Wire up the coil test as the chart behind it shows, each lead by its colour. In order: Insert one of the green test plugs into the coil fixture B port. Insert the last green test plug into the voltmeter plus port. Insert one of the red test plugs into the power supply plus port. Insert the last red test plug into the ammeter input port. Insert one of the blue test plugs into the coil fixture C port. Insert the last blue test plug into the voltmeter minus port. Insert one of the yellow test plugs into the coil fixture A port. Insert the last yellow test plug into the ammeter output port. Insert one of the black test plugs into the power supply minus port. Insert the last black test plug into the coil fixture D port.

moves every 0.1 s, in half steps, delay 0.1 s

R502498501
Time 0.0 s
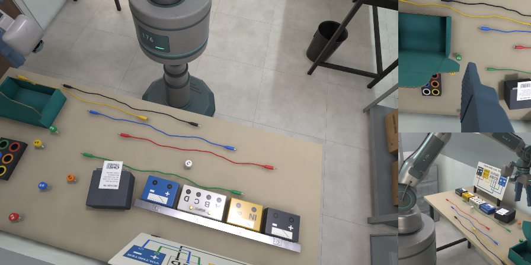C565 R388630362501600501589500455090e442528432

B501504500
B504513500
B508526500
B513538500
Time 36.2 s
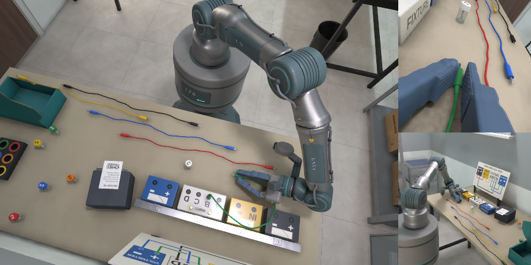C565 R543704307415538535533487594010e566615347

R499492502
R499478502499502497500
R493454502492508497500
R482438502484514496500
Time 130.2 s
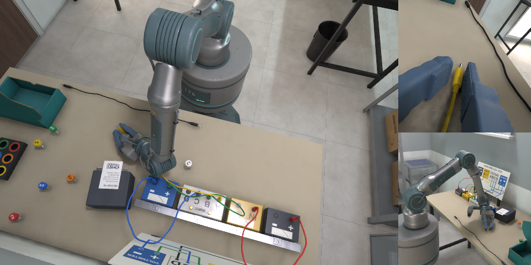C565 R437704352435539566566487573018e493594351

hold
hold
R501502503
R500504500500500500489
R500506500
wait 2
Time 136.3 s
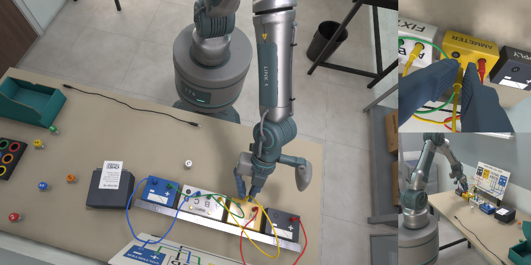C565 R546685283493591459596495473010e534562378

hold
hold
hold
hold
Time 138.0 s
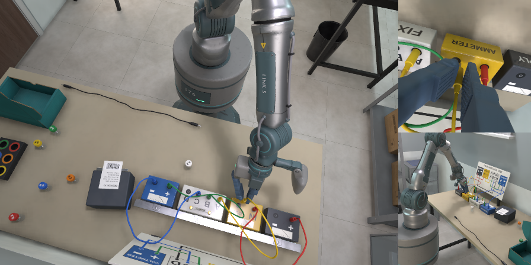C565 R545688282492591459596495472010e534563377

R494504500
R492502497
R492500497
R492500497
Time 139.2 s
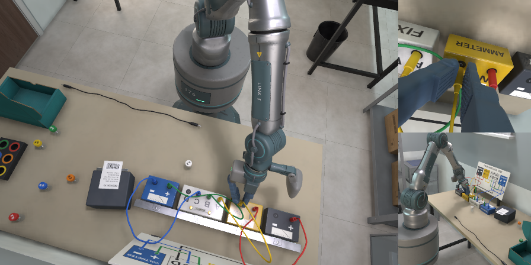C565 R543691280493591459596495472010e533565374

hold
R499498502500500500497
R499496502500500500497
R499496504500500500497
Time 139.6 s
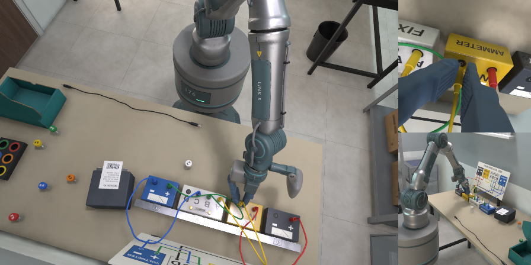C565 R543691280492591459596495472010e534565374

hold
hold
R501502503
R501506504500500500495
R500510506
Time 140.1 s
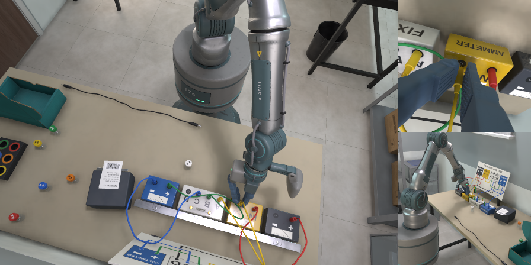C565 R543692280492591459596495472010e534565374

R498512506
R498514506
R498514506
R498516506
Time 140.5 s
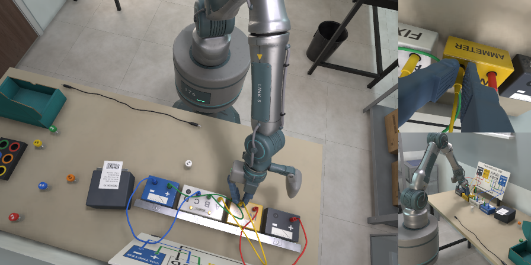C565 R543693281493591458596495472009e534566373

R498518506503500499500
R497518508
R497520508
hold
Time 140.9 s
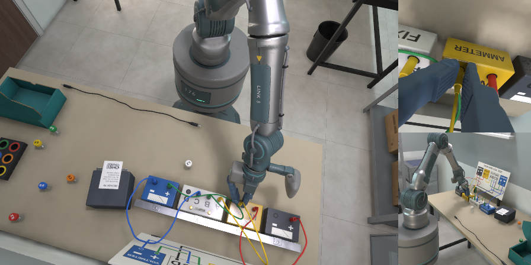C565 R543695281493590458596495473009e534567372

hold
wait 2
R497508508
R497498508504500499510
R497494508504500499508
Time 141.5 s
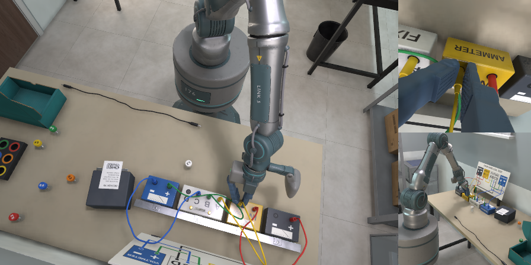C565 R543695281493590458596495473009e534567372

hold
R497494508500502500500
R498494506
R501486504
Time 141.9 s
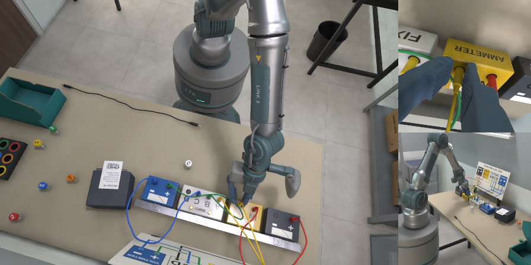C565 R543694281493591459596495472017e534566373

R501474504
R502456507503506492500
R502446511508512484500
R497444525511516476500
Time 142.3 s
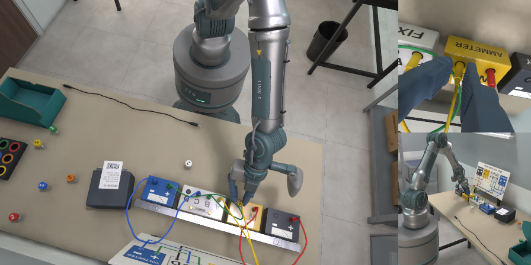C565 R543690282494591460595494471017e533564375

R492454540512518473500
R485472552514520469500
R479488556514522467500
R476498559516522468500
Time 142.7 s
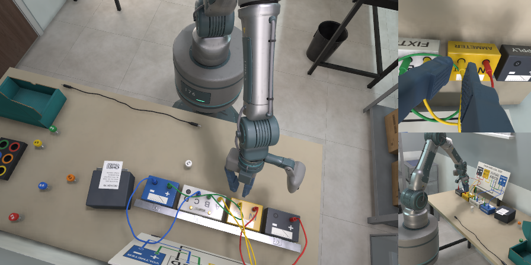C565 R542681288506594468589480458017e528559382

R474500561515522469521
R474502559515522469500
R472506558515522469500
R472506558515522469500
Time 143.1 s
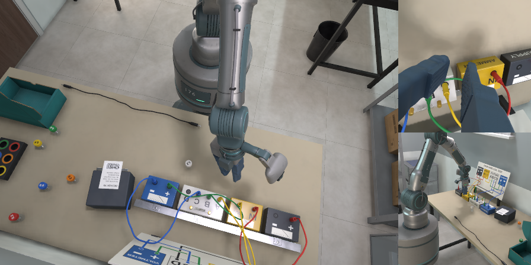C565 R537681300523594475575467443031e522556387

R472506558515522469500
R472508558515522469500
R470508557515522469500
R470508557514520469500
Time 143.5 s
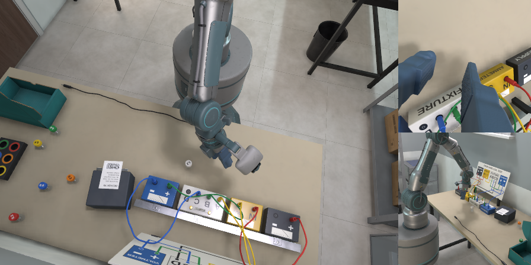C565 R531683311539590480556459428038e515556389

R470508557514520469500
R470510557515522469500
R470508557515522469500
R470508557515520469500
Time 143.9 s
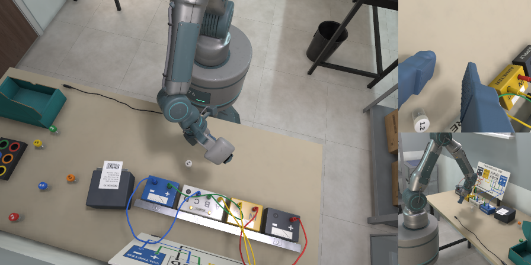C565 R525685322555581481535457417038e507556389

R470508557515520471500
R471510555515520471500
R473510556515520469500
R471510555515522469500
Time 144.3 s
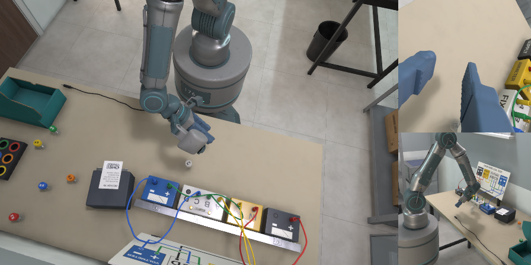C565 R519687333568570479513460409038e497559389

R471510555515522469500
R470510557515520469500
R470510557515520469500
R469512555515520469500
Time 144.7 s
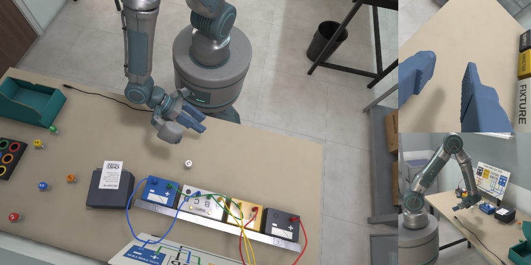C565 R513689344579556474491470405038e484564388

R473516552513520471500
R482526536512518474500
R491532520509514480500
R498528506506508489500
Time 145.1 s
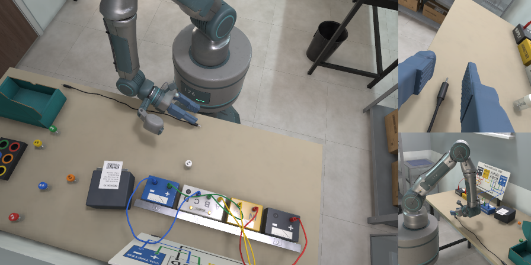C565 R507693354585541467472482406038e468573389

R501518503503502497500
R504508501
hold
hold
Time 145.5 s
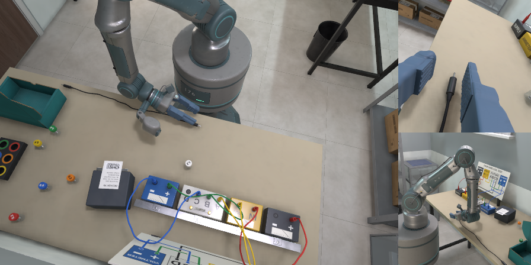C565 R506697354586538465468487406038e462578387

hold
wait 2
R504500499
hold
hold
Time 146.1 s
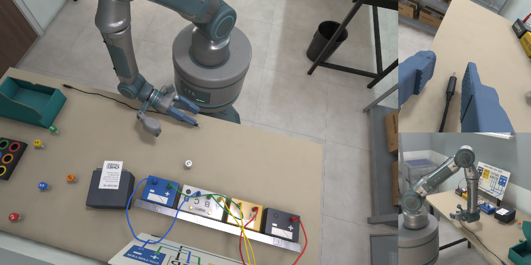C565 R507697354586538465468487406038e462579386

hold
R502498501500500500479
R502502501
R504506501
R504510501
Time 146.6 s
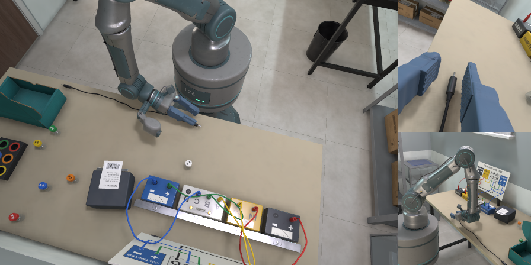C565 R507698354586538465468487406022e462579386

R502510501499498502500
R502510501
R502508501
R502510501
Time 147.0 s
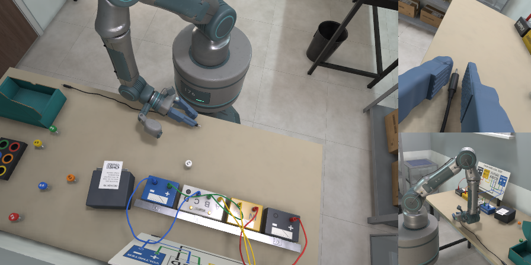C565 R507701354586539466469486406017e461581385

R501510503
R501510503
R502510501
R502510501
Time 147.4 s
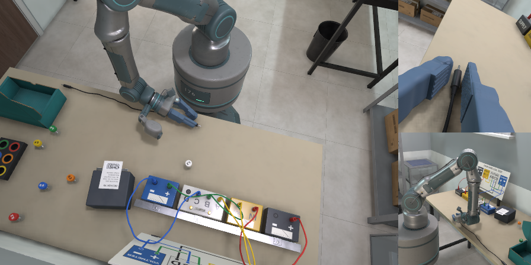C565 R507703354586539466469486406017e459583384

R502510501
R502498501
hold
hold
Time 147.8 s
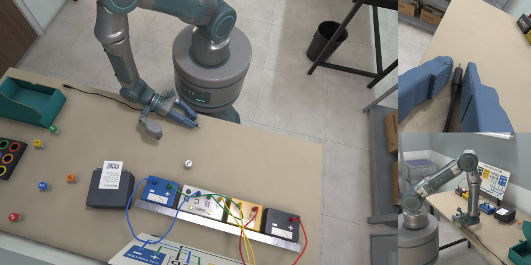C565 R507703354586539466469487406017e459584383

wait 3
R502502501
R503504503500500500490
R501506503
hold
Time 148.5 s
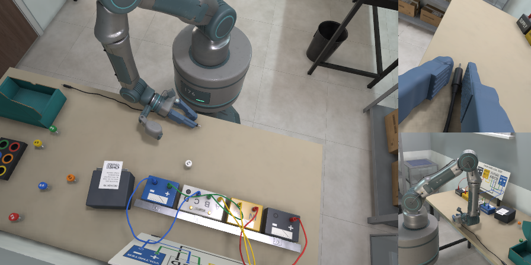C565 R507704354586538466469487406016e459584383

hold
hold
hold
R499504497499500502496
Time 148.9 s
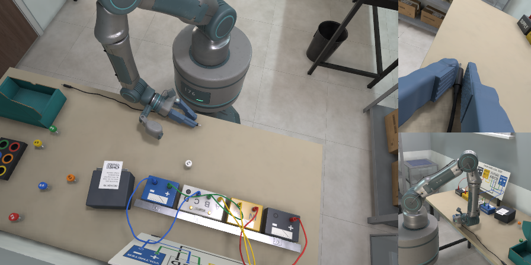C565 R507704355586538466469487406010e459585383

hold
hold
R499486496
R505466493
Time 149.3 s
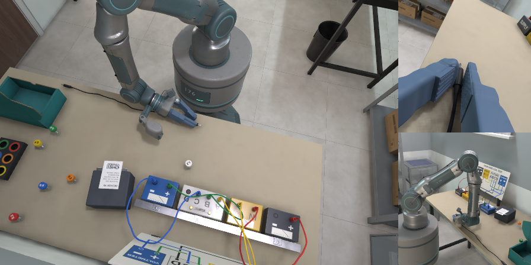C565 R507704355587537467469487406010e458585383

R530446483
R557442467499500502500
R582448451497496508500
R591458444494492515500
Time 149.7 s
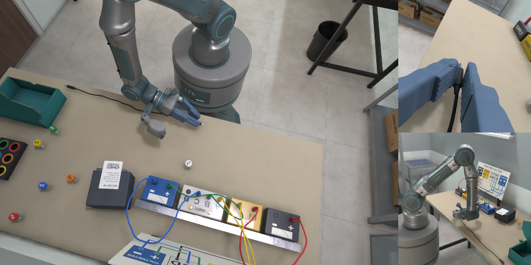C565 R512695351586539467469487406010e468576384

R596464441492486523500
R596466441488484526500
R598466442488484527500
R598468442488484527500
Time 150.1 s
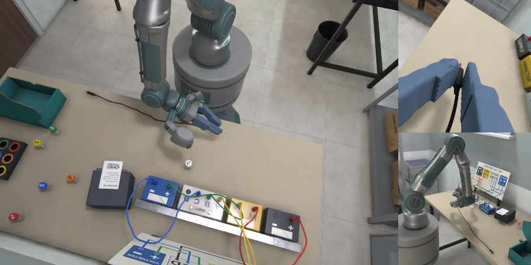C565 R533687338581551473482477404010e497562382

R598470442489484530500
R598474442489484530500
R601478445487484529500
R602482448487484529500
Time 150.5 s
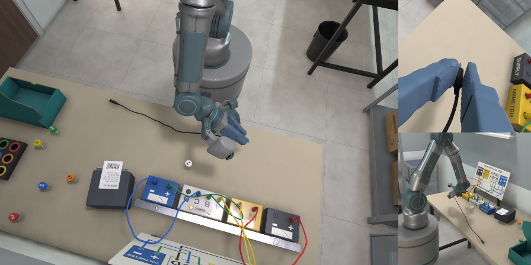C565 R553682327572566478500469405010e516556388

R603486451487484529500
R605490451490484528500
R606494454490484528500
R608498454487482529500
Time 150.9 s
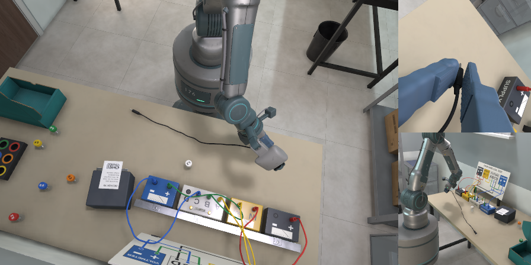C565 R575680317560578481518464408010e529556388

R608498456487482529500
R608498456488482527500
R608496456488484527500
R606492454488484527500
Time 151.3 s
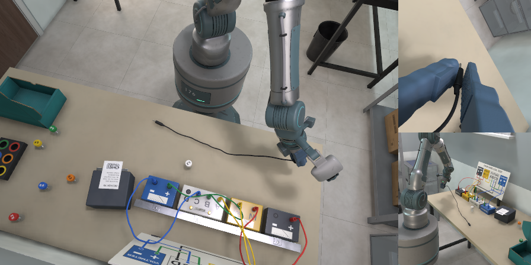C565 R597681308545587482537463415010e543560385

R597478450487484529500
R579462448490484528500
R527436455488482527500
R473420463488482527500
